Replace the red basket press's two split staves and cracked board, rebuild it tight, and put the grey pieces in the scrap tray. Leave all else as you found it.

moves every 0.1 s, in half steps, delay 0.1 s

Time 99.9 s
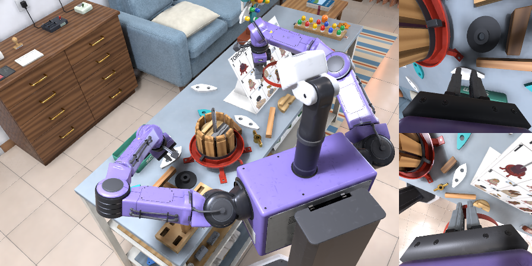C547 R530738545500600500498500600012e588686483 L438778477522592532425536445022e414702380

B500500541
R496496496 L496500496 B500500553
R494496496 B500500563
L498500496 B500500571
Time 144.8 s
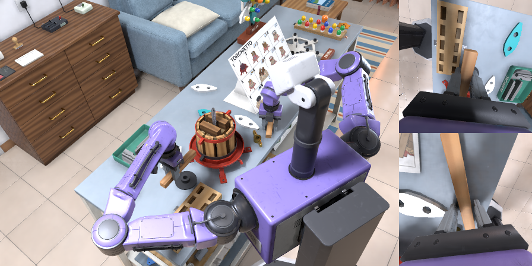C547 R543799527500600500597500476040e605696496 L446753436500600500420500559024e415709359

L608436591e523444641
L607446603e537446644
L603454609e551450641
L601462612e561458634
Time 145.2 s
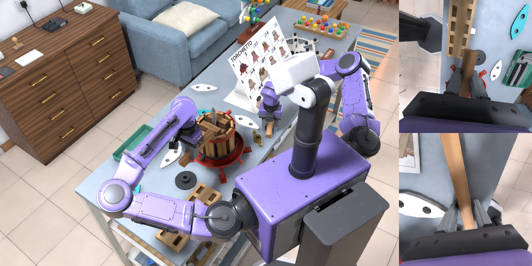C547 R543799527500600500597500476040e605696496 L466740452500600499420500559024e420697388

L594476612e568472626
L582492613e570488614
L557522607
L530546594
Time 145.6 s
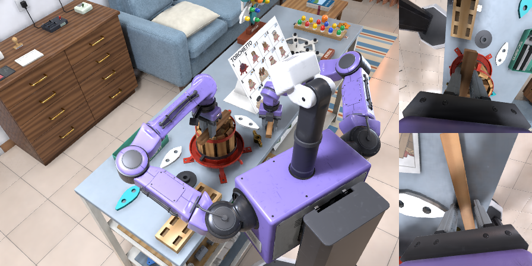C547 R543799527500600500597500476040e605696496 L481737471500600499420500559024e432693408

L508560568
L497558540
L495540516
hold
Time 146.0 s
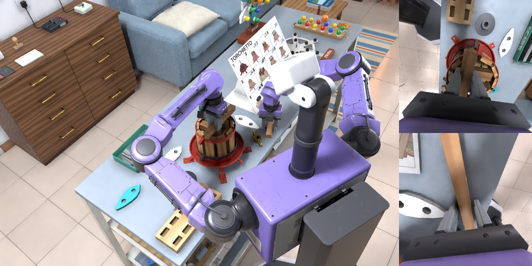C547 R543799527500600500597500476040e605696496 L483746482500600499420500559024e435699414

hold
hold
hold
R500500500500500500460 L500500500500500500515
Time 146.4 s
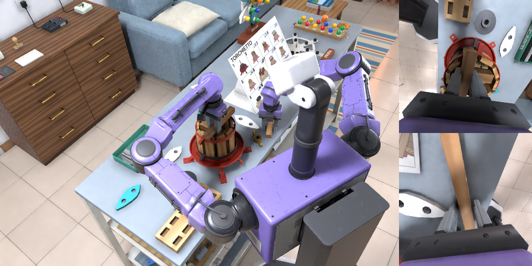C547 R543799527500600500597500476040e605696496 L483747482500600500420500559024e435699414

L500500500500500500514
hold
hold
R500482498 L500488500e502498502
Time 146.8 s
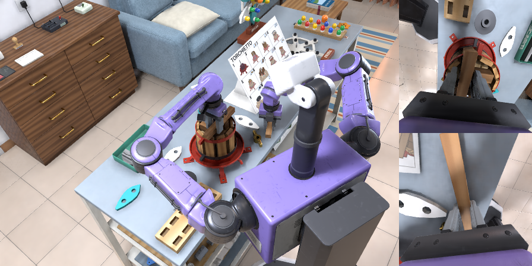C547 R543799527500600500597500476024e605696496 L483747482500600500420500559039e435699414

R498448498500502500500 L500466500e504488500
R494410496500504500500 L491448481e493476482
R489384493500506500500 L476440445e473470454
R479374487500508500500 L460446410e451472423
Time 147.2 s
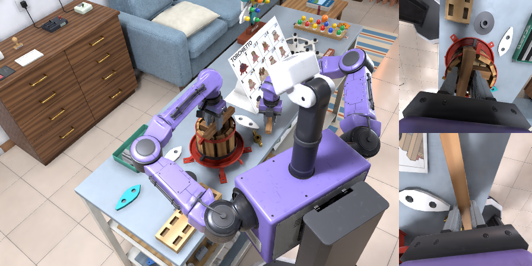C547 R543790527500600500597500475024e607693495 L483742481500600500420500560038e435697413

R469368482500508500500 L446456385e439478398
R456368477500510500500 L442466374e438486386
R446370471500510498500 L439472368e444494375
R434374464500510498500 L439474364e451502369
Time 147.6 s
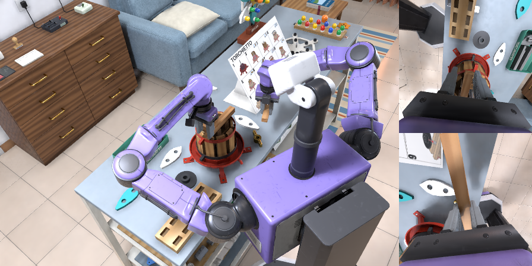C547 R536765523500600500595500469024e608681489 L473734460500600501420499559038e423693393

R425380459500510500500 L437476362e461508362
R413384454500510500500 L437476360e471514356
R404390448498510500500 L437476360e480524353
R396396445498510500500 L448480385
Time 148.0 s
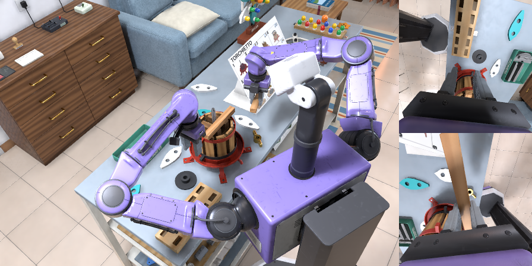C547 R522745516500600500593500463024e599673485 L462730437500600501420499559038e417696368

R392398443500510500500 L469490428
R392402443500510500500
R392402445500510500500 L498500494
R392406445500510502500
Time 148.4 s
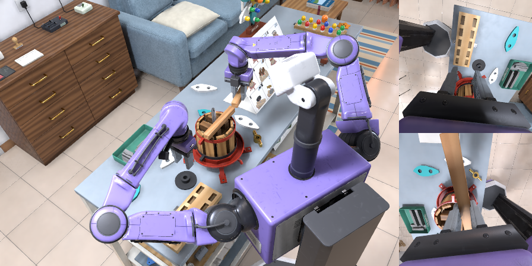C547 R504728506501600500591499458024e583667480 L458728428500600501420500559038e417698359

R390410443500510502500
R388426439500512502500
R386450437500514500500
R396494445500514500500
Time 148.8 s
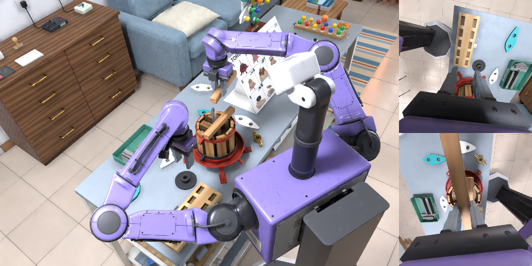C547 R488716498500600500588500453024e570666474 L458728428500600500420500559038e417698359

R415544455500514502500
R440582470500514502500
R465604484500512502500
R484612493500510502500e489530521
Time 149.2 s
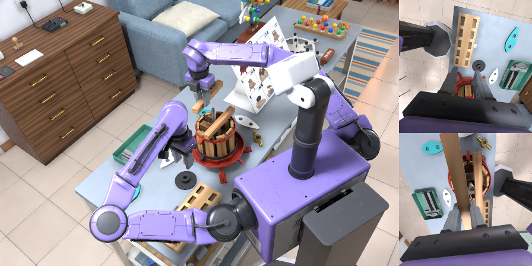C547 R473725490501600500583499445024e555672470 L458728428500600500420500559038e417698359

R494614498500508502500
R500604498500506500500
R500586500500504500500
R502560500
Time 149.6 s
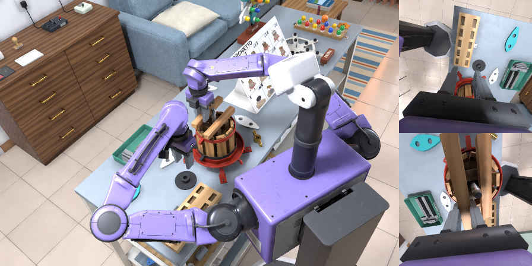C547 R472743489500600499581499442024e554677473 L458728428500600500420500559038e417698359

hold
R502512500
hold
hold
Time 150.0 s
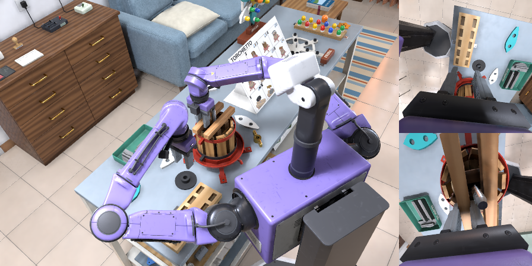C547 R472747489500600500581500441024e554679475 L458728428500600500420500559038e417698359

hold
R500500500500502500524 L500500500500500500517
hold
hold
hold
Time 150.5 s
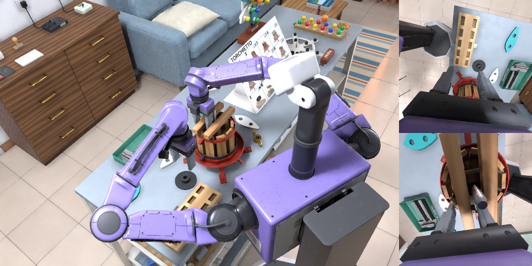C547 R472747489500600500580500440048e554679475 L458728428500600500420500559055e417698359

R502486500 L497524514
R502460502 L491566539
R504426502502498500500 L484606563
R508396503500496500500 L481628577
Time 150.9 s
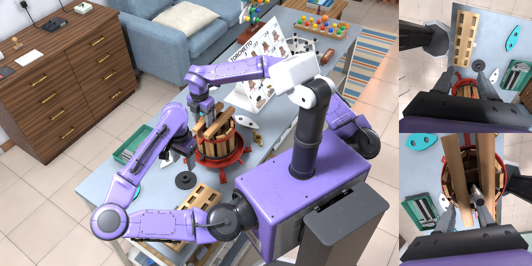C547 R473741489500600500580500441048e554677474 L457737433500600499419501559055e416701362

R525384508500488500500 L481634581e492548559
R551384519500476500500 L481636581e494554561
R584412531500462500500 L481636581e498560564
R613454543500450500500 L481636581e502556562
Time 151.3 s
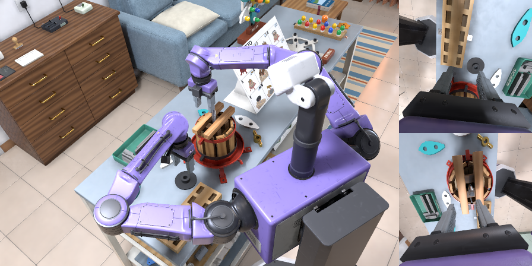C547 R479723492499600500587501451048e561669472 L453760446501600499420501559055e415709373

R632502552500442498500 L481636583e506558566
R638542553500438498500 L481636583
R634568551500440498500 L484612569
R625586546498444498500e615516541 L491570543
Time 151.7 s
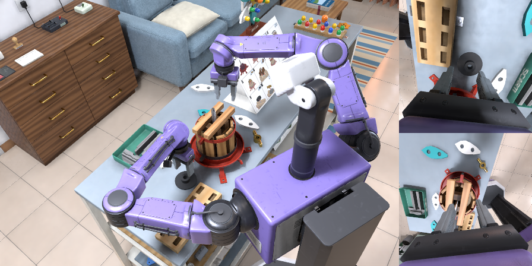C547 R501726501499600501598501482048e583667479 L450782460501600499420501560055e416718384

R613598539500450498500 Le505520514
R600604534500454498500
R584612527500462498500
R568616524500468498500
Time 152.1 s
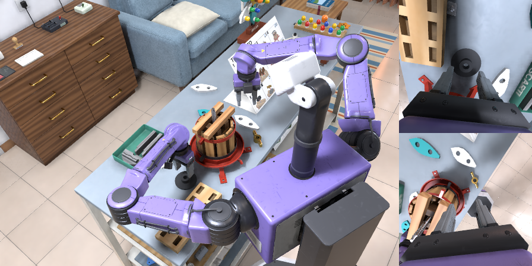C547 R519743507500600500599500510048e598672485 L450785462500600500420500560055e417721386

R553622521500476498500
R541622515500482500500
R529622510500488500500
R518620505500492500500
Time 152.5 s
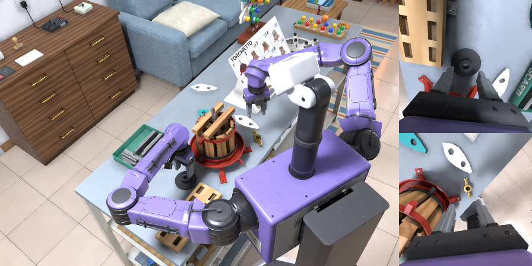C547 R527764510500600500597500522048e603680489 L450786462500600500420500559055e417721385

R510618501
R506618500
R502596500
R500558500
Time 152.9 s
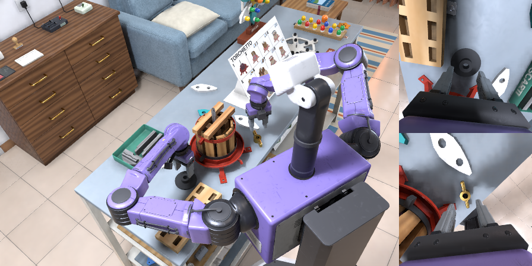C547 R528784511501600500597499524048e599688494 L450786462500600500420500559055e417721385

hold
R500504500 L500500498
hold
hold
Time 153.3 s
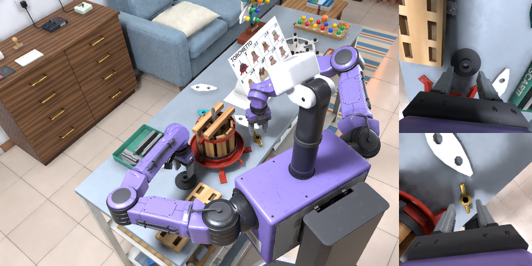C547 R528787511500600500597500524048e599690495 L450786462500600500420500559055e417721385

hold
R500530502500496500504 L500530500
R500558502500494502500 L498558498
R500576502 L498576498
R498570504 L498568498
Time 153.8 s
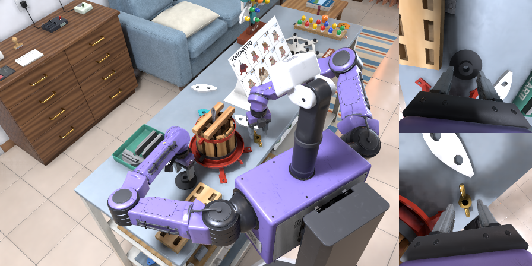C547 R528794511500600500596500526052e597693496 L450793462500600500420500559055e417723386

R498546502 L500544500
R500522500500500500500 L500520498500500500500
L500506498
hold
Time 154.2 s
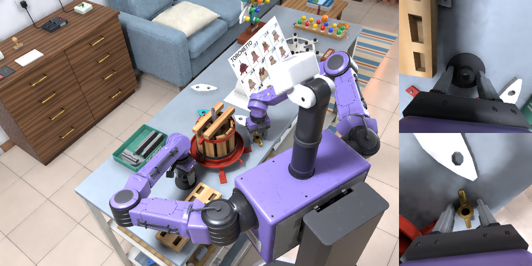C547 R528800511500600500596500527052e595697497 L450798462500600500420500560055e418725386

hold
hold
L500500500500500500460
L500500500500500500460
L500500500500500500462
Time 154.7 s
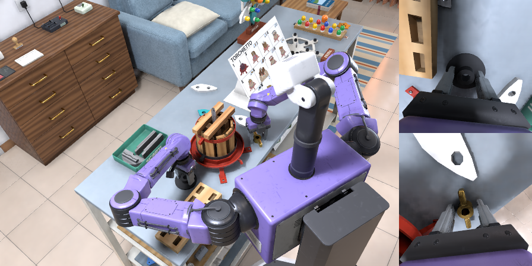C547 R528800511500600500596500527052e595697497 L450799462500600500420500559037e418725386

hold
L500480500e500500498
L500444500e495482492
L500406500e493462490
L502376500e493452490
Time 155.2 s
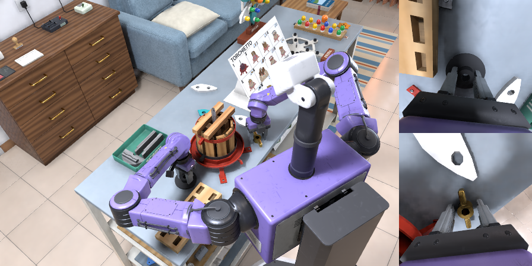C547 R528800511500600500596500527052e595697497 L449794462500600500419501559037e417723385

L504366500
L502362500
L500364502
L500364502e504440502
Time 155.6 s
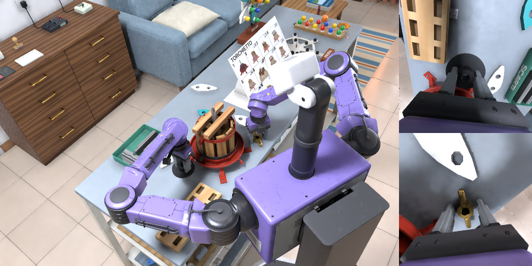C547 R528800511500600500596500527052e595697497 L450773462500600500420500559037e417713384

L502364502e506442504
L504362502e511438507
L508358505e515432511
L515358513e521428521
